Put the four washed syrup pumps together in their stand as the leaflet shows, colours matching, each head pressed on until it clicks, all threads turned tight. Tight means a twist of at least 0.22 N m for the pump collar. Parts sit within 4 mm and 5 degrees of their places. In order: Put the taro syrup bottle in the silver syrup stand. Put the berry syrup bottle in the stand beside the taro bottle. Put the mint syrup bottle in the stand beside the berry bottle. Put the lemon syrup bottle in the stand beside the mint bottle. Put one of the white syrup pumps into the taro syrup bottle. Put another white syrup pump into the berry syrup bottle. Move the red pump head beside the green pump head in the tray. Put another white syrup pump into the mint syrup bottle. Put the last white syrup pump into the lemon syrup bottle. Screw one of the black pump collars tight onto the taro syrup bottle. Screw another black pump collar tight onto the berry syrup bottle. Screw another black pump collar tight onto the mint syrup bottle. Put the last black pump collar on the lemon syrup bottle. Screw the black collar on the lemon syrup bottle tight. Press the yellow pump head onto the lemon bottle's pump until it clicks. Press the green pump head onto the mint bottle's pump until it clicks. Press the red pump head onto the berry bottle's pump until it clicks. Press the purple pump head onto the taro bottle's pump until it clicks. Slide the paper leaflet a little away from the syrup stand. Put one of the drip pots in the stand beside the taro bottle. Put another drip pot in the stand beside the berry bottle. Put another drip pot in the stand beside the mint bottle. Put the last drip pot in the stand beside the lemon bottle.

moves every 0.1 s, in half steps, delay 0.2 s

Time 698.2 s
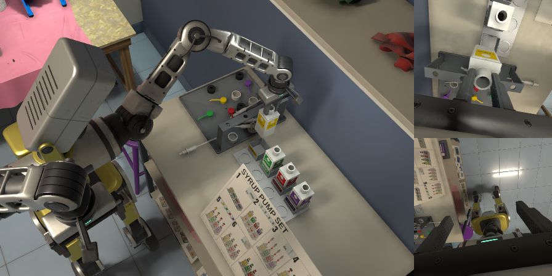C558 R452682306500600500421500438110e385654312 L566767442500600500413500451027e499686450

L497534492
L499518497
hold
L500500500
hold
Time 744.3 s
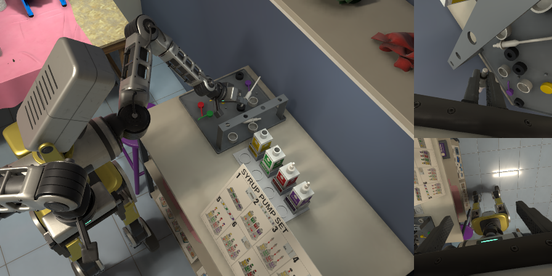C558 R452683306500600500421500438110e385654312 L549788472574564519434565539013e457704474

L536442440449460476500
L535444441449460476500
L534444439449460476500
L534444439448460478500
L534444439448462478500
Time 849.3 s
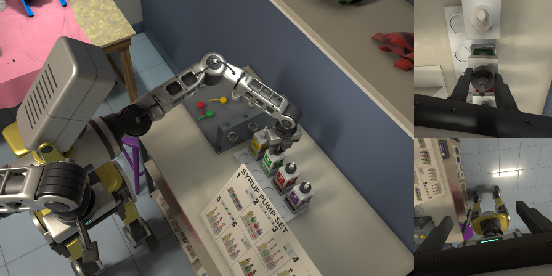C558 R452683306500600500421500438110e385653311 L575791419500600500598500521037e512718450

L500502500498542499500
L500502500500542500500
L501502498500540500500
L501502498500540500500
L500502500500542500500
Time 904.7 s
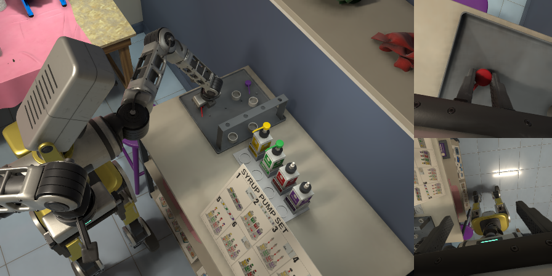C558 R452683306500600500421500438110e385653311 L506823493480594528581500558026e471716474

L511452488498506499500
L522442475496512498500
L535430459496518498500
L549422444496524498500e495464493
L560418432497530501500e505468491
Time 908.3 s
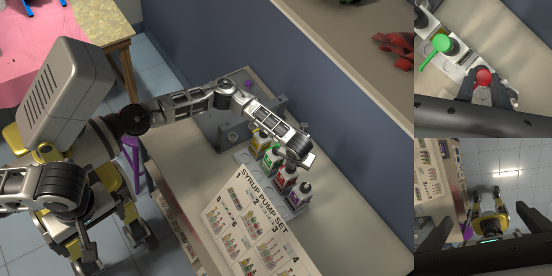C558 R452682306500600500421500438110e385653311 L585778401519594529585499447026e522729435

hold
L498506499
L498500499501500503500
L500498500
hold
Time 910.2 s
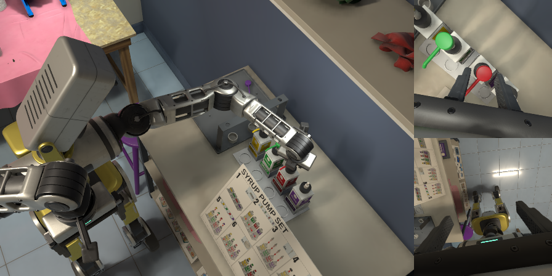C558 R452683306500600500421500438110e385653311 L584775400518594529584500446042e522729434

L477474562496506491500
L472482589497506492500e443438585
L469494608501506494500e429432580
L470504619504506497500
L472512623505506498500
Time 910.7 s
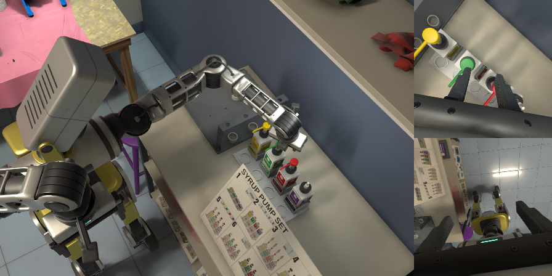C558 R452683306500600500421500438110e385653311 L578769415526593526582494443042e514719448

L473520621505504498500
L472526620505502498500
L470532619505502498500
L471536618505502498500e449486525
L472538616505502498500
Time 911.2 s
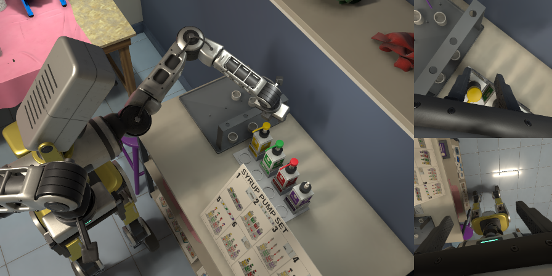C558 R452683306500600500421500438110e385653311 L571774448529591530579495439042e495704462

L472542616505502498500
L472544616507502499500
L473546614506504501500
L473550612504504500500
L473552610505502498500
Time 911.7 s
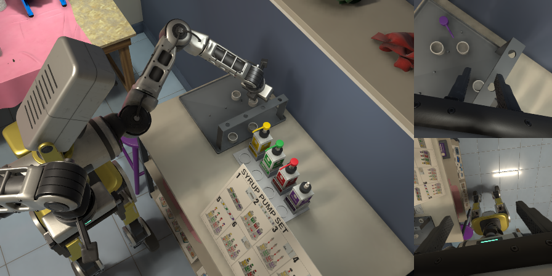C558 R452682306500600500421500438110e385653311 L563785479531589534578497437042e484702467

L473554610505502498500e491538513
L476556607505502498500
L482554596504502500500
L486550580504502500500
L491540561
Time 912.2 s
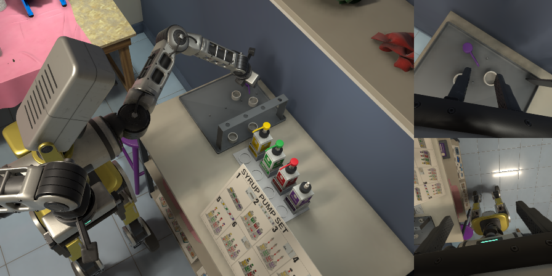C558 R452682306500600500421500438110e385653311 L556799508532587537576499435042e481710471

L496532543
L504528527
L510526516
L508516506
hold
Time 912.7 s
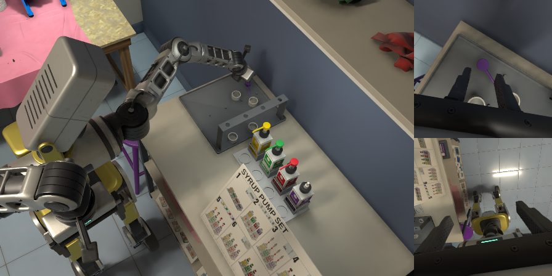C558 R452682306500600500421500438110e385653311 L555809521533587537576500435042e483723471

hold
L503514506500502500500
L511530514
L515540519e515568483
L515540519e519574476
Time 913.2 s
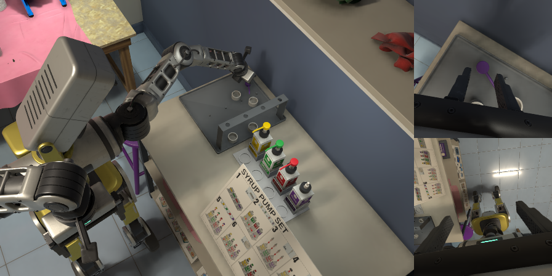C558 R452683306500600500421500438110e385653311 L556812523533587537575500434042e485727470

L512534515e525564470
L511524510e525546470
L504514505
hold
hold
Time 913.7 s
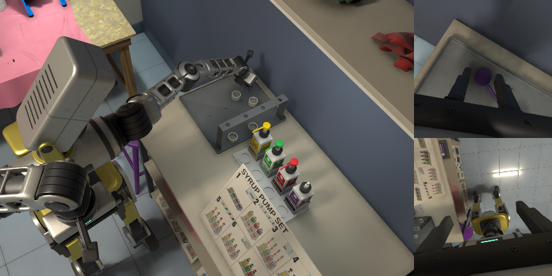C558 R452683306500600500421500438110e385653311 L560821527533587537575500434042e491744464

hold
L500500500500500500460
L500500500500500500460
L500500500500500500460
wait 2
L500500500500500500490
L500500500500500500490
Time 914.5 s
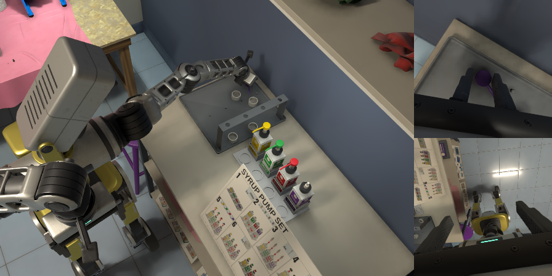C558 R452682306500600500421500438110e385653311 L560821527533587537575500434026e491745463

L500500500500500500490
L500498500
L500486500
L500470496
L501456485500504500500
L505448469500508500500
L508436446497514501500e460428529
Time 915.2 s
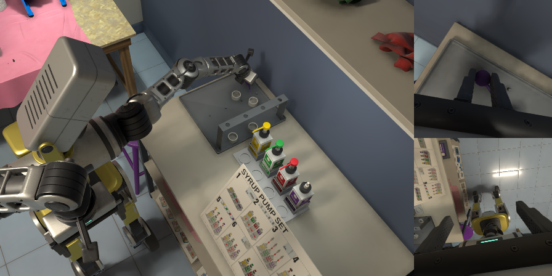C558 R452683306500600500421500438110e385653311 L560817526533587537575500434026e489741465

L513426423496520503500e460426525
Re501500498 L516420409496524503500e464430517
L518422399496526503500e468440510
L521426394496526503500
L525430391496528503500
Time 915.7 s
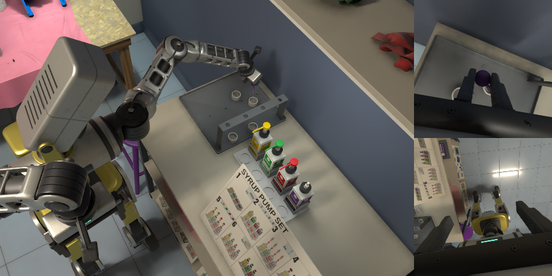C558 R452682306500600500421500438110e385653311 L563798508537588530563500422026e480723472

L528434389495530502500
L529438387495530502500
L532444386497528501500
L534450382497528501500
L535454381497530501500
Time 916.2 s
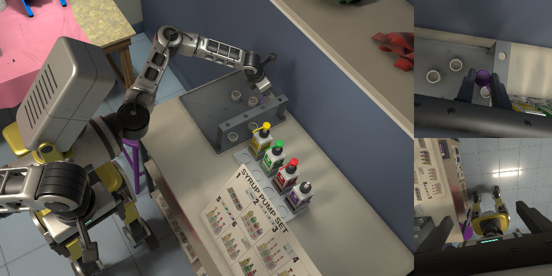C558 R452683306500600500421500438110e385653311 L569780478541589517541498409026e477712472

L536460379498530499500
L536468379499528497500e542508484
L536476374499528497500e549514480
L536482374499528497500e556516475
L534486373502526496500e562514467
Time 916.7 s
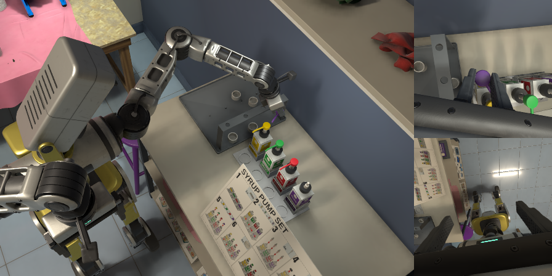C558 R452683306500600500421500438110e385653311 L579770446545589505516497401026e486710469

L534490373502526496500e566516460
L535494372502526496500e566524455
L536498374500524496500
L535500376500524496500
L533504384502522496500
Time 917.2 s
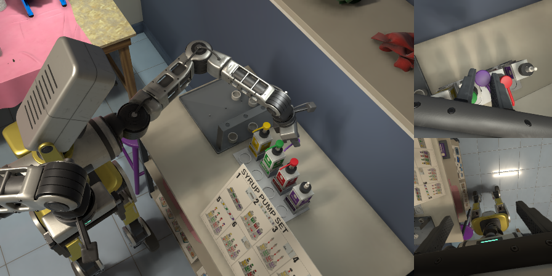C558 R452682306500600500421500438110e385653311 L588767412547588494491498400026e502715459

L529508396502518496500
L523510417500514496500
L515512440499510497500
L508518468501506498500
L505522487
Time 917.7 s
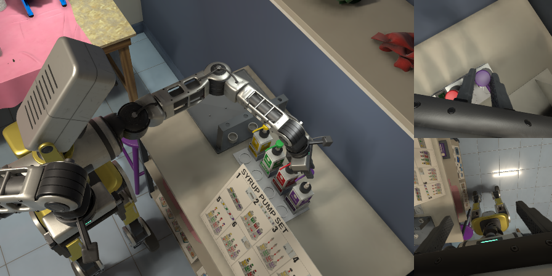C558 R452683306500600500421500438110e385653311 L595769385548587487474500403026e517722444

L501516498
hold
hold
L500500500
L500502500
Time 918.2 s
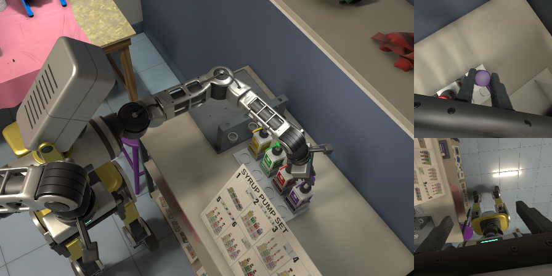C558 R452682306500600500421500438110e385653311 L596772382548587487473501404026e519724441

L501510498499504502500
L501516498499506502500
L500518500500506500500
L500516500
L500516500
L500520500
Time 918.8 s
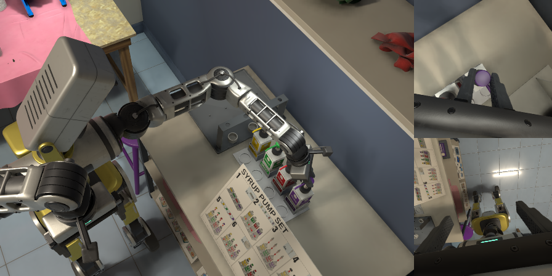C558 R452683306500600500421500438110e385653311 L596775382548587485469500405026e519724441

L503524499
L503526499
hold
hold
L500508500
